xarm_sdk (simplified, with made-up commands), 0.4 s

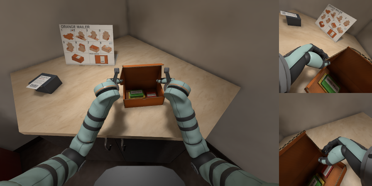R 535 -110 153, 68 57 -45, 50 -82 -29, 18, tips 12 23 104, 18 53 105, 4 55 105. L 531 99 154, 71 -55 -45, -47 -84 28, 1, tips 12 -37 103, 18 -49 105, 3 -53 105. Base. Head 0 45. Camera 104 1 533, 67 0 -74, 0 -100 0
right.set_servo_cartesian([534.8, -109.7, 152.8, -147.6, -57.6, 3.1])
right.set_gripper_position(190)
right.move_thumb(12.5, 23.4, 104.4)
right.move_index(18.0, 52.9, 105.1)
right.move_middle(3.7, 55.2, 105.3)
left.set_servo_cartesian([531.5, 98.8, 153.7, 147.9, -57.9, -1.3])
left.set_gripper_position(14)
left.move_thumb(12.4, -37.5, 103.2)
left.move_index(17.8, -49.5, 105.2)
left.move_middle(3.3, -53.3, 104.7)
base.move(0.0, 0.0, 0.0)
head.move(0.1, 44.7)

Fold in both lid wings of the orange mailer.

right.set_servo_cartesian([544.9, -141.3, 154.4, -143.9, -56.3, 7.8])
right.set_gripper_position(299)
right.move_thumb(12.6, 18.8, 104.4)
right.move_index(18.0, 60.7, 105.1)
right.move_middle(3.7, 59.3, 105.3)
left.set_servo_cartesian([534.5, 108.9, 155.9, 144.5, -56.9, -2.3])
left.set_gripper_position(70)
left.move_thumb(12.2, -34.7, 103.4)
left.move_index(18.0, -52.7, 105.4)
left.move_middle(3.3, -56.6, 104.7)
base.move(0.0, -0.1, 0.0)
